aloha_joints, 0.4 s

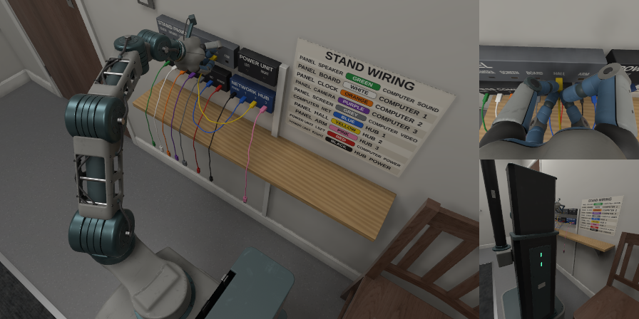R joints 4 58 28 71 26 30 137, 392 -621 1048, -1 -79 -61, -73 43 -54, 8, tips 0 -13 157, 21 0 125, 0 14 160, -14 0 160. Torso joints 487. Base. Camera -220 65 1693, 35 -49 -80, -82 -58 0
[0.076, 1.020, 0.482, 1.239, 0.446, 0.523, 2.397, 0.05, 0.000, -0.013, 0.157, 0.021, 0.000, 0.125, 0.000, 0.014, 0.160, -0.014, 0.000, 0.160, 0.487, 0.000, 0.000, 0.000]

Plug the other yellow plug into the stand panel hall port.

[0.046, 1.059, 0.498, 1.218, 0.438, 0.528, 2.392, 0.09, 0.000, -0.013, 0.157, 0.021, 0.000, 0.125, 0.000, 0.020, 0.160, -0.020, 0.000, 0.160, 0.488, 0.000, 0.000, 0.002]
